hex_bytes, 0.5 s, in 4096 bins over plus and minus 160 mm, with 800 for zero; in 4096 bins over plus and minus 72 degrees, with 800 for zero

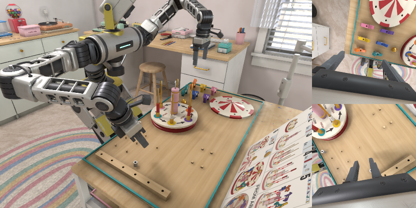R -46 436 528, 39 89 25, 54 0 -84, 30. L 231 342 1063, 0 100 0, -56 0 -83, 110. Base. Camera 527, 0 50 87, 100 0 0

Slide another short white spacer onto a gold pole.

6258A78727E07F883FB92800800800800800800000800800800
